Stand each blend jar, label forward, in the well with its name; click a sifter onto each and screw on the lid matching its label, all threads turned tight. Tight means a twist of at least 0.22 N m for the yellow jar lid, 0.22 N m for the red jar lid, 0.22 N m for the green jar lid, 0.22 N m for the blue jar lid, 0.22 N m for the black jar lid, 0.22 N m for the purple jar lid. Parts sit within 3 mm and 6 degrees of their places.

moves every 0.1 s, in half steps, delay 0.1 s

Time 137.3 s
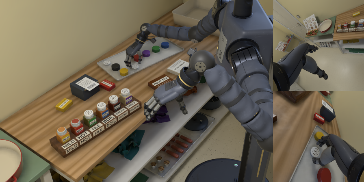C537 R476802710500600500416500445049t515515624i523578625m506579625r490541566l478539560e565745692 L513693473500600500600500500096t515512623i521394624m504394625r487393622l472396602e590697445

R500516500t500504500i500495500m500495500
R500508500t500504500i500495500m500495500
Rt500504500i500495500m500495500
Rt500499500i500495500m500495500
Rt500502500i500499500m500499500
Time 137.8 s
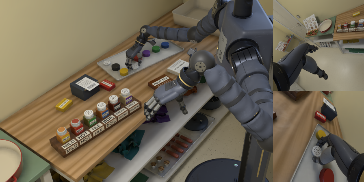C537 R476804710500600500416501445040t515518624i523573626m506573626r490541566l478539560e564746692 L513693473500600500600500500096t515512623i521394624m504394625r487393622l472396602e590697445

Rt501508499i500498499m500498499r500500498l501500499
Rt501514498i500497499m500497499r500500497l501500497
Ri500496499
Rt501512498i499494499m500494498r500500497l501500497
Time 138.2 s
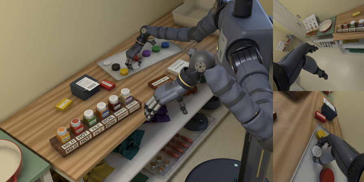C537 R476804710501600500416501445038t515519624i524572625m506573625r491541564l479539558e564746692 L513693473500600500600500500096t515512623i521394624m504394625r487393622l472396602e590697445

Ri499493499r499500497l501500498
Rl500500498
Rr500500497l500500498
R501494498
